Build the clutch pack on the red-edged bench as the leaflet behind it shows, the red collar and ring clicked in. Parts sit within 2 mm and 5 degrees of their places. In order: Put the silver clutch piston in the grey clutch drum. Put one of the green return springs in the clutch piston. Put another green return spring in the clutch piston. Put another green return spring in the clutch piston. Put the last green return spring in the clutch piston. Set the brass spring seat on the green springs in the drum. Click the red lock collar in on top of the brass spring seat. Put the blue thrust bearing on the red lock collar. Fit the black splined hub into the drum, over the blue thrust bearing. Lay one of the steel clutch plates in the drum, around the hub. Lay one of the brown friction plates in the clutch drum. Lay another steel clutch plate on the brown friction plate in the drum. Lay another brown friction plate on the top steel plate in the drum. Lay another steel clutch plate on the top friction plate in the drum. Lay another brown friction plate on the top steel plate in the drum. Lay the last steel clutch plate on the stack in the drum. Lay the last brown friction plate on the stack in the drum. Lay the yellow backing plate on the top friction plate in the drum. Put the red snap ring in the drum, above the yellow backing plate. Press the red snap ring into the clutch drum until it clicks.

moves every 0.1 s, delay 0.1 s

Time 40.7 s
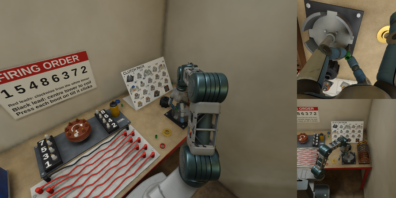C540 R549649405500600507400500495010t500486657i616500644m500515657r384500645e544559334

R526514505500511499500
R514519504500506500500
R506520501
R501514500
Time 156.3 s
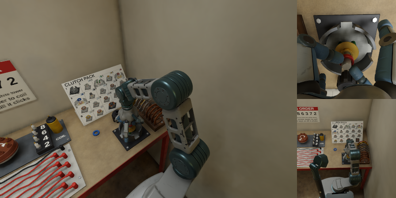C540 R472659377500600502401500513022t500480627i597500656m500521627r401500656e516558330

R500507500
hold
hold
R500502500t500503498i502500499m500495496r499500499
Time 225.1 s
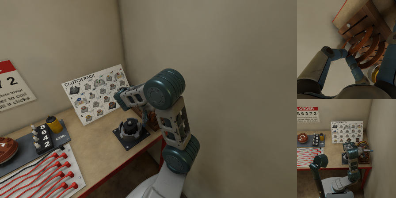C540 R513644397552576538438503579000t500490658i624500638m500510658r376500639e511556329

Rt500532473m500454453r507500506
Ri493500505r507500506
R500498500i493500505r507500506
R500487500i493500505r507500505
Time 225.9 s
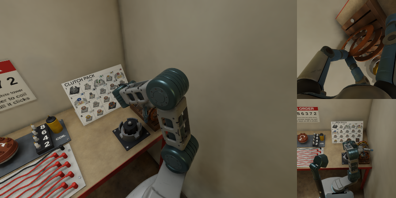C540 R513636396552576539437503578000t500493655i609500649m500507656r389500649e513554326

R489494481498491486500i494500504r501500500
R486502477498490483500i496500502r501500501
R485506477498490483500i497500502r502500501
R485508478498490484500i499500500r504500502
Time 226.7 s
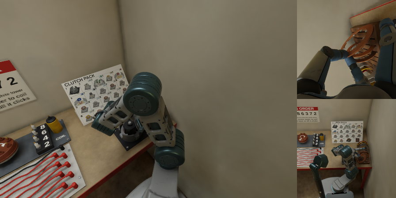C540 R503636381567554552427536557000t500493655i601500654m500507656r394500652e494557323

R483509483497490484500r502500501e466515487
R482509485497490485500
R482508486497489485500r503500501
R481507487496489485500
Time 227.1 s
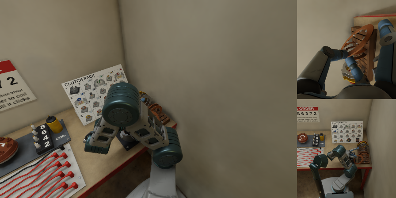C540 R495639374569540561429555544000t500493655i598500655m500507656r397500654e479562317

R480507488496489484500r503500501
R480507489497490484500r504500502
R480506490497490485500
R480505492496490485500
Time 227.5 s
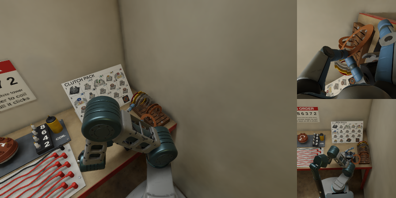C540 R487642369566528570438573530000t500493655i598500655m500507656r401500655e466568310

R481504493496489485500
R480504494496489485500
R479504495496489484500
R480503497497490484500
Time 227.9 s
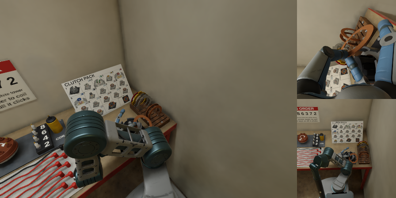C540 R478643366559518579452586516000t500493655i598500655m500507656r403500656e456574302

R480502498497490485500
R480502499496489485500e488511486
R481501501496489484500e490510487
R482500502497490485500e491509488
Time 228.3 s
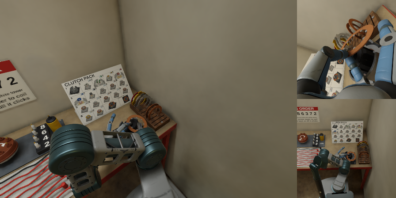C540 R469644366550510586472596505000t500493655i598500655m500507656r403500656e449579295

R483500503497491486500
R486500502498492488500
R490499502498494492500
R496499501499497496500
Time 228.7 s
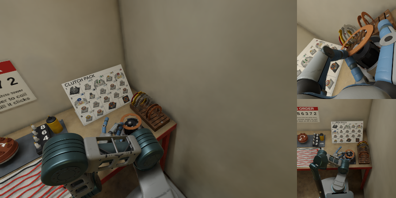C540 R461645367539505592492600498000t500493655i598500655m500507656r403500656e445583291

R499500501m500455453
hold
hold
R501510500499499501500
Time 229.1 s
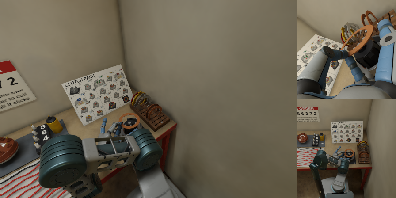C540 R460645367537505593496600497000t500493655i598500655m500507656r403500656e445583291

R501521500497499502500
R500524500497500502500
R500522500497500502500
R500519500497500503500
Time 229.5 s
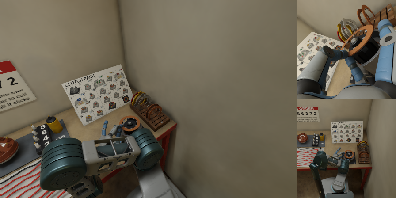C540 R460651367536508593494600494000t500493655i598500655m500507656r403500656e443587290

R500517500497500504500
R500511500497500504500
R500504500497500504500
R500500500497500504500
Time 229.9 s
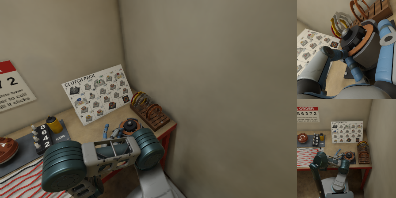C540 R460659367536513593489599490000t500493655i598500655m500507656r403500656e443590290

R499500500497500504500t500523484m500462467
R499500500496500504500t500508495m500485491
R499499500495500503500t500499500m500501500
R499497500494500502500t500497500m500503500
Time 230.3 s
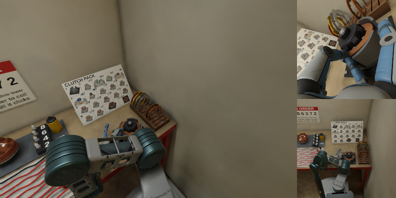C540 R460659367535519592483598486000t500492656i598500655m500508656r403500656e446585293

R499497500495500501500t500496500m500505500e511487508
R500499500497500501500m500503499
hold
hold
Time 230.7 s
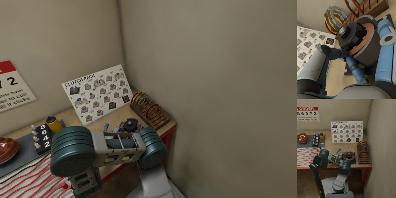C540 R460658367534527590481596479005t500488656i598500655m500512657r403500656e450580296

hold
Rt500501500
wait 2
R498501499496500501500
R496502498491500503500
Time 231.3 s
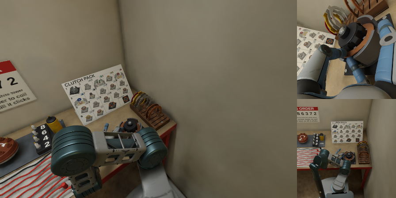C540 R460658367534527590481596479006t500488656i598500655m500513656r403500656e450580296

R495503497488500505500
R494503496486500505500
R492500495485500505500t500499500i502500499r498500499
R490495494486501506500t500498500i512500494m500501500r488500493
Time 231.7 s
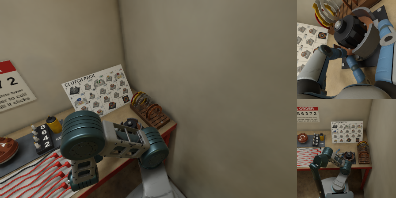C540 R457660366532545583474589462006t500488656i598500655m500513656r403500656e457572301

R489485494491503506500t500497501i516500491m500502501r485500491
R490475496497506507500i517500489r485500491
R495472503501510508500t500498501i514500490m500502501r487500491
R502473511504514510500t500498501i511500491r490500493
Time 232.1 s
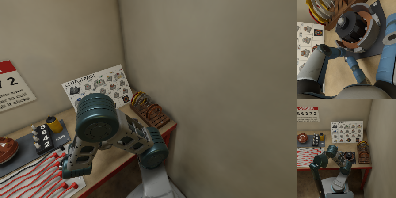C540 R453653364531557576463581454010t500486657i613500647m500515657r389500648e466562308

R507477517505515511500i508500494r491500493
R510479519505515511500i505500496r493500494
R513481521505515510500r495500496
R513483523504515510500i501500499r497500497
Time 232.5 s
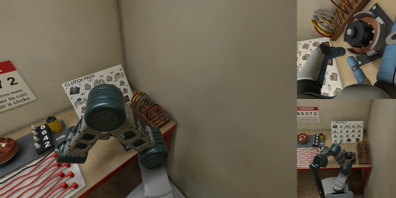C540 R456643370539558572442576470013t500484658i623500639m500516657r379500640e471559313

R513484523504515511500i501500499
R514485523505515511500r499500499
R515485523505515511500
R515486524505515511500
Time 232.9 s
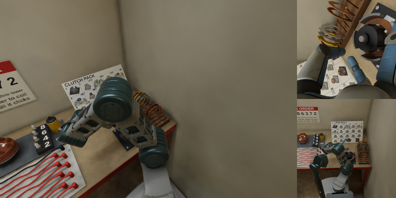C540 R463637380545560566426567489013t500484658i624500638m500516657r376500638e476557319

R515487524504515511500
R515488524504515511500
R515488524504515510500
R515488524505515510500e509504512
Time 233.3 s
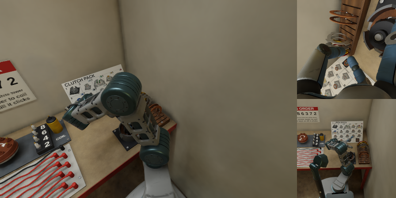C540 R469631390549564559416554511013t500484658i624500638m500516657r376500638e481556324

R515489525505515511500
R516490525504515511500
R516490525504515511500
R516491525505515511500
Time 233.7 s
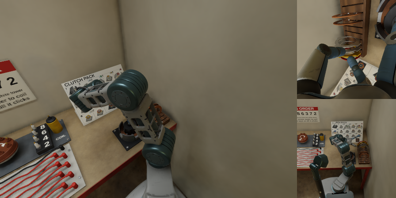C540 R476626400551569551414539533013t500484658i624500638m500516657r376500638e484557329

R517492525505514511500
R517493525504514510500
R516494525504515510500
R516495526505515511500
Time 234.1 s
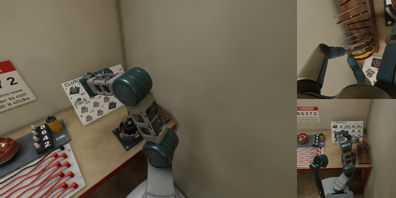C540 R483623410551574544419523554013t500484658i624500638m500516657r376500638e487558335

R517498526505515511500
R517502525504514511500
R513509521504514510500
R510515515504513509500
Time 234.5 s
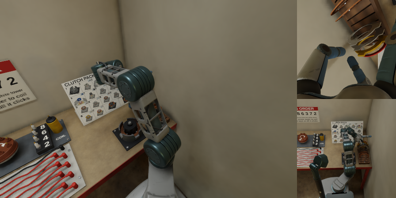C540 R491624421547579538431507572013t500484658i624500638m500516657r376500638e489560342

R506519508503508506500
R502519503
R500512500500500501500
R499505500
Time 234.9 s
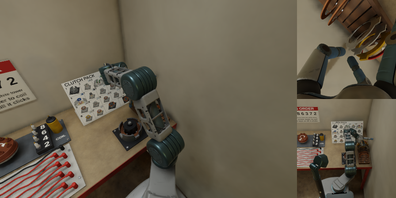C540 R493631424546581536438500579013t500484658i624500638m500516657r376500638e491562345

hold
hold
R499507500500499498500
R498514501499499497500
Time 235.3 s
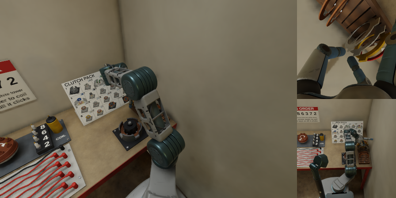C540 R493632424545581536438500579013t500484658i624500638m500516657r376500638e491562346

R497516502
R499514501499500499500
R500509499
hold
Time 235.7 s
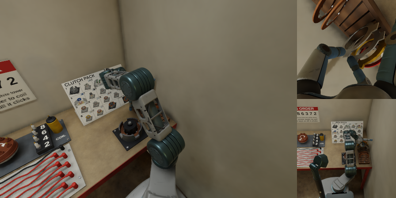C540 R492638424548581535438503578012t500484658i624500638m500515657r376500638e489564347

Rm500503501
Rt500505500m500497501
hold
Rt500505500
Rt500505500m500496501
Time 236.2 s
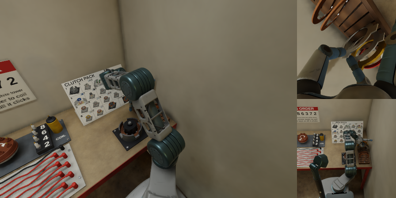C540 R492639424548581535438503578006t500487658i624500638m500512657r376500638e489564347

Rt500505500m500495500
Rt500505500m500495500
Rt500513492i498500501m500480487r503500503
Rt500525480i496500504m500463468r506500505
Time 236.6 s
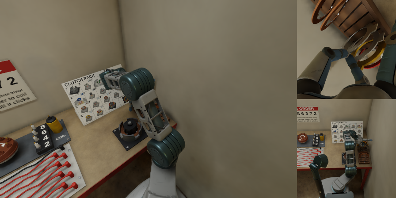C540 R492639424548581535438503578000t500491659i624500638m500510659r376500638e489564348

Rt500533470i493500506m500453450r507500506
Rt500532472i493500505m500455452r507500506
Rt500533473i493500505m500454453r507500505
Rt500532474i493500505m500455454r507500505
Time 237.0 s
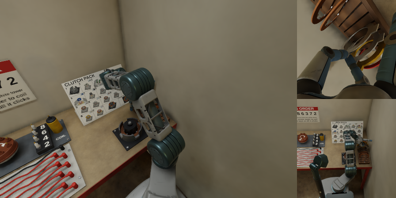C540 R492639424548581535438503578000t500493656i618500643m500507657r382500643e489564347

Ri493500505r507500505
Ri493500505r507500505
Ri493500505r507500505
R500499500i493500504r507500504
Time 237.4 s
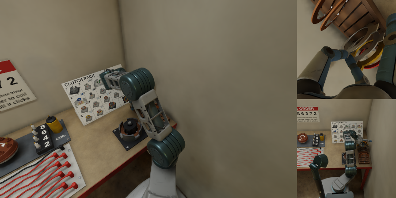C540 R492639424548581535438503578000t500493656i610500649m500507657r390500649e489564347

Ri493500504
R500499500
Ri494500503r504500502
Ri495500503r505500502
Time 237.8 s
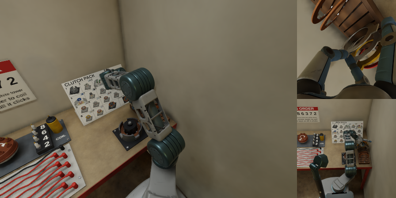C540 R492639424548581535438503578000t500493656i603500653m500507657r397500653e489564347

hold
R500492500i497500501m500455453r504500502
R500480500
R500472499501499500500
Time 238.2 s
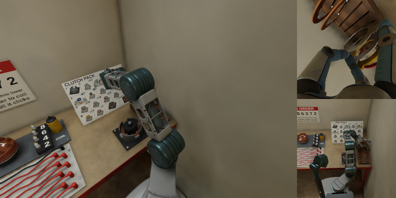C540 R492637424548581535438503578000t500493656i598500656m500507657r401500655e489564347

R500470497502496500500
R500473493503492499500e513491485
R498477488504486498500
R497482483504482497500
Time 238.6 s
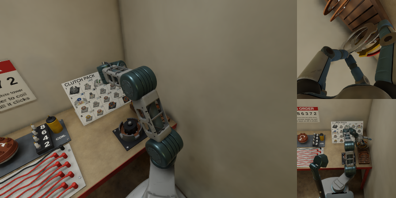C540 R492626423545580540433501574000t500493656i597500656m500507657r403500656e492560343

R495487478504481496500
R493491475504481495500
R492494474503482494500
R491497473502482493500
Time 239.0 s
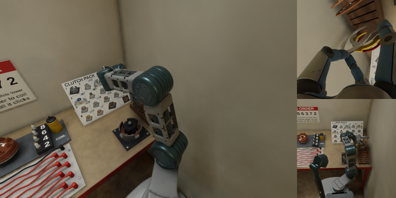C540 R489620415537574556415501553000t500493656i597500656m500507657r403500656e504554330

R490501474501482491500
R489503474500483490500
R488505474499484489500
R488507475499485487500
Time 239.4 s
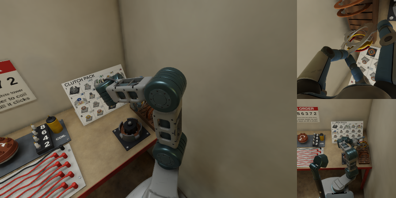C540 R485620404529569566405512529000t500493656i597500656m500507657r403500656e511552322

R488509476498486486500
R488510477498487485500
R488511478498488485500
R488511479498489484500
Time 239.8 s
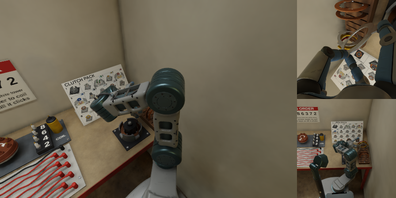C540 R479623394527565571405531508000t500493656i597500656m500507657r403500656e510552320

R488511480498490483500
R488512481499491482500
R489512482500492482500
R489512483501492482500
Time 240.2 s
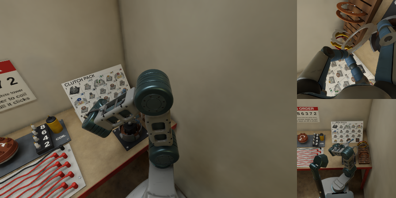C540 R474628386531559574416553493000t500493656i597500656m500507657r403500656e500553320

R489512483501493481500
R489512484502493481500
R490512484503493482500t500532475m500454452
R491512485503493482500
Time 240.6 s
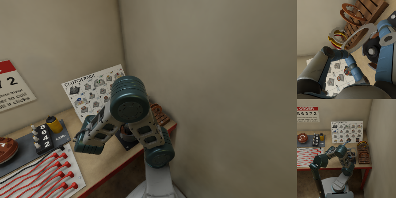C540 R470633379537549579435574485000t500493656i597500656m500507657r403500656e484556316

R491511485504493482500e463520480
R491511486505493482500
R492511486506493482500
R492510487507493483500
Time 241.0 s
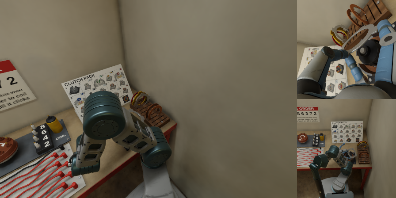C540 R466637373539533586458590484000t500493656i597500656m500507656r403500656e469563307

R492510487508492484500
R492510487508492484500
R493510487508491485500
R494508489507492487500
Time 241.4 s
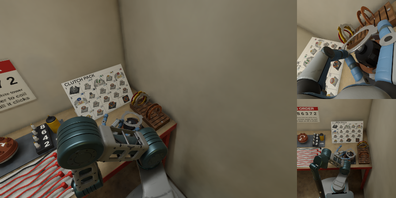C540 R462641367535514593483598491000t500493656i597500656m500507656r403500656e455574295

R496505492506494491500
R498503496503497494500
R499501498501499497500
hold
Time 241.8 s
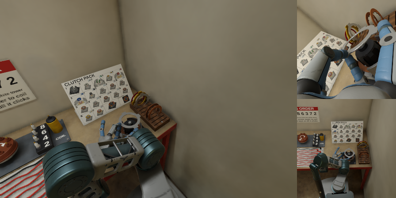C540 R460643364527502596498600499000t500493656i597500656m500507656r403500656e450583285

hold
hold
R500512499500499500500
R501523498499498500500e499519495
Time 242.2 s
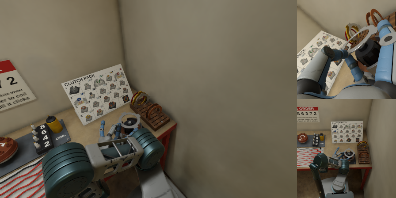C540 R460643364527502596499600499000t500493656i597500656m500507656r403500656e450583285

R500525498499498501500e500519496
R501522500498499502500
R500519500497500502500
R500516500497501503500
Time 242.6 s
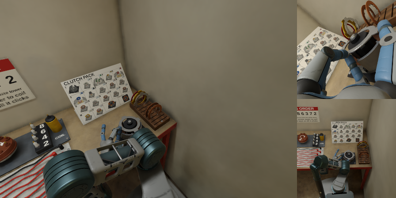C540 R460650363525503597497600497000t500492656i597500656m500507656r403500656e449589283

R501511500497500504500
R500505500497500504500
R500502500497500504500
R500502500497500504500
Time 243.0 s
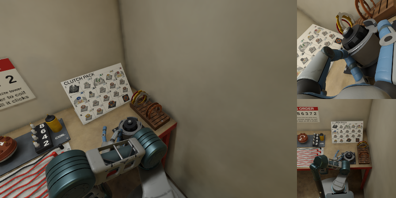C540 R460656363525509596492599493000t500492656i597500656m500507656r403500656e450589283

R500502500497500504500
R500502500497500504500t500525482m500462466
R500500500495500503500t500509495m500485491
R500498500494500502500t500499500m500501500
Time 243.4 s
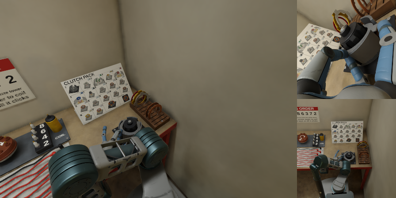C540 R460657363524514596486598489000t500492656i597500656m500507656r403500656e452586285

R500497500494500502500t500497500m500503500
R499497500495500502500t500495500m500504499
Rt500493500i513500493m500506499r487500493
Ri518500490m500507500r485500491
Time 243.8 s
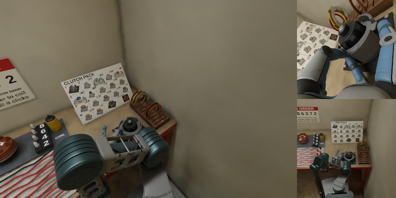C540 R460656363524523594483597481003t500489656i597500656m500511657r403500656e456579289

Rt500497501i516500491m500506500r485500491
Ri514500490r486500490
Ri512500491r488500491
Rr490500492
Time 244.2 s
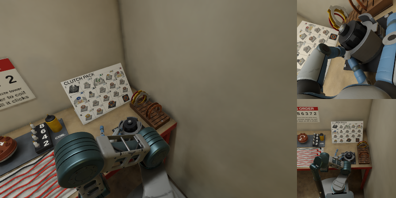C540 R460656363524524594483596480016t500484657i614500646m500519657r387500647e456579289

R500500500499500500500i506500495m500498500r493500494e497497499
R498501499495500501500
R496502498491500502500m500497500
R494502497487500503500i501500499m500497499e520478521
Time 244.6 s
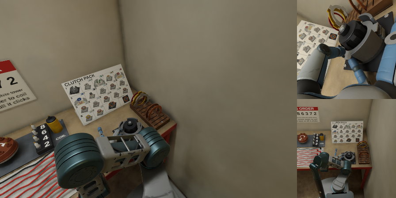C540 R459659363524526594482596478016t500484657i623500639m500519658r377500639e456580290

R493499496485500503500m500496499e526475525
R492498495484500504500e527473525
R490495494486500504500m500499500e525475521
R489484493491502505500e521480516
